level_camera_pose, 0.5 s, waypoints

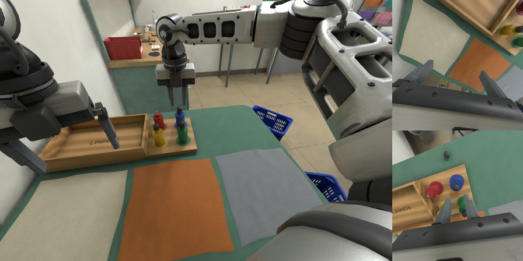R -61 268 447, -1 100 5, 100 0 10, 30. L -216 214 175, 0 100 0, 88 0 47, 110. Base. Head -28 42. Camera 409, 0 67 74, 100 0 0
R485567362499600505600500510030 L446553294500600500588500547110 B500500500 E500500

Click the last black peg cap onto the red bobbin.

R480569384498599513599500514030 E501501
